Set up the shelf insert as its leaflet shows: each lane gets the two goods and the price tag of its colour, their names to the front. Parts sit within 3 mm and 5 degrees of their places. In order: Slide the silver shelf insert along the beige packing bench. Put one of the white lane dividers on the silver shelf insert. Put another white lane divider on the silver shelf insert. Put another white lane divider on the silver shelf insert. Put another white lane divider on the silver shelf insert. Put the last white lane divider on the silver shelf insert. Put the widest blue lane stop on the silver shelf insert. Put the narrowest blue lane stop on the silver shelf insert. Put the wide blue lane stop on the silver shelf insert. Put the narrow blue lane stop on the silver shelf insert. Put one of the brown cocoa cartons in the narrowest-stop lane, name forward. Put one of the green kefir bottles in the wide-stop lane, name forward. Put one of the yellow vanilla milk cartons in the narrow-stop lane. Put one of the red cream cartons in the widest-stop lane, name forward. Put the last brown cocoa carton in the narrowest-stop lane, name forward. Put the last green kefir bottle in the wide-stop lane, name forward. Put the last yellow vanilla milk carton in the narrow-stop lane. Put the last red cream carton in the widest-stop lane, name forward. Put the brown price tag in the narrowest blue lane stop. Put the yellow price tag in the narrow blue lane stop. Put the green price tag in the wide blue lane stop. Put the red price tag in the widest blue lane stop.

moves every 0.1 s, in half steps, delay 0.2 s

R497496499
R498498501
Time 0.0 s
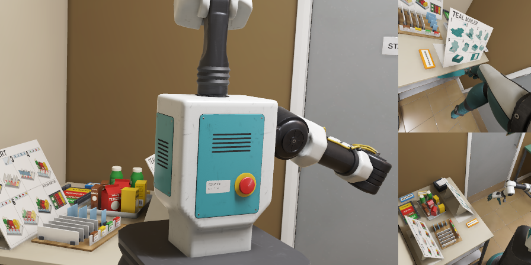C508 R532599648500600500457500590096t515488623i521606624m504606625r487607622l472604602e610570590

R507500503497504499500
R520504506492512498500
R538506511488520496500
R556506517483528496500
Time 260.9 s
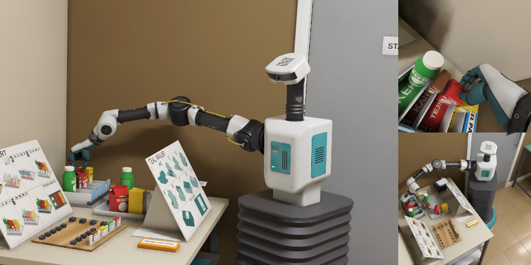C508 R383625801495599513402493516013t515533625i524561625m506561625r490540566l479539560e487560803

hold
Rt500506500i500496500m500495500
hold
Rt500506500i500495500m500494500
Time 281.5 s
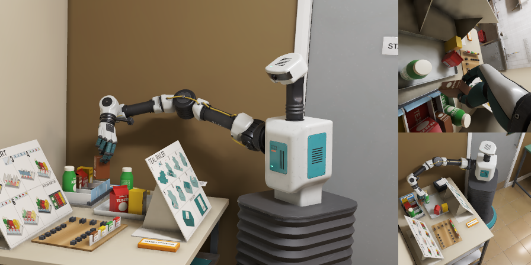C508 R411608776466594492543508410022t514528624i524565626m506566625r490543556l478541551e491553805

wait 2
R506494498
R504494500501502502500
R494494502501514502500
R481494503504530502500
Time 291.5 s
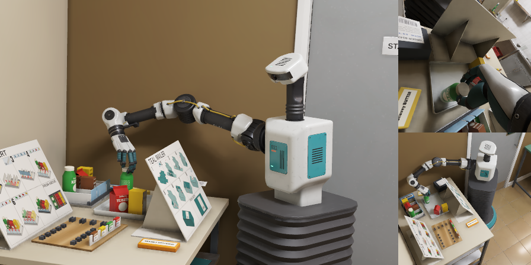C508 R434620789500600500560500420033t515521625i524569626m506570626r490540566l479539559e492558809

Rt501514497i499494498m500496497r500500497l500501498
Rt502521494i499491497m499493496l501500497
Rt502520495i499490498m499491497r500500497l501500497
Rt502520495i499489497r500500497l501500498
Rr500500497l500500498
Ri498489497m500491497r500500497l500500498
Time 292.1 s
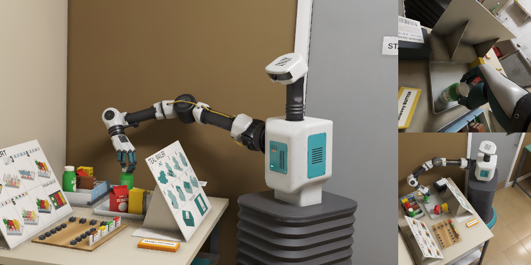C508 R434620789500600500560500420030t515523624i524568626m506569625r490540563l479539556e492558809

Rr500500497l500500498
hold
Rr500501497l500501498
hold
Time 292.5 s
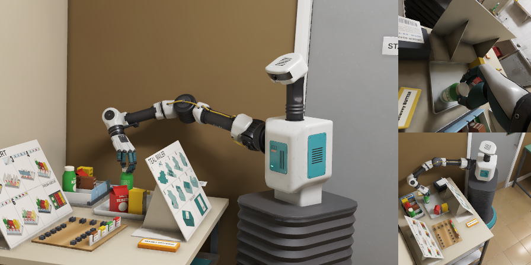C508 R434620789500600500560500420030t515523624i524568626m506568625r490540560l479539554e492558809

R504494500
R505480497500504500500t501519495r499501499l500501499
R503464493500508500500
R497456488500516500500
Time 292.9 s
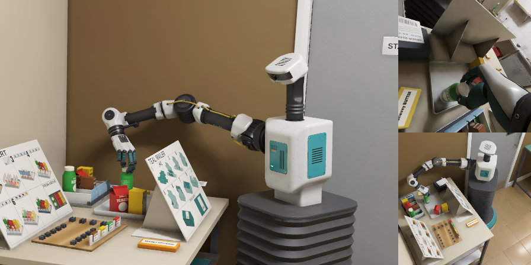C508 R434620789500600500560500420030t515523624i524568626m506568625r491541557l479540552e492558809

R490456485500526500500r500502499l500501499
R483462480500534500500
R479470478501536502500
R477474475499538503500
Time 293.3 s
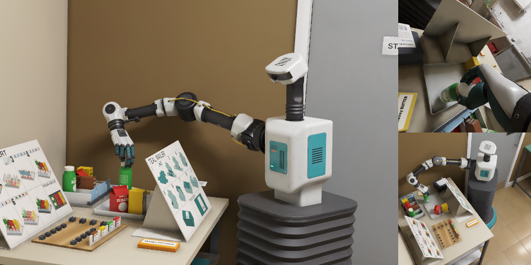C508 R432613787500600500551500414030t515523624i524568626m506568625r490542556l478541551e493556809

R475476476498538501500
R474478478498538501500
R473478477500538500500
R473476477500538500500
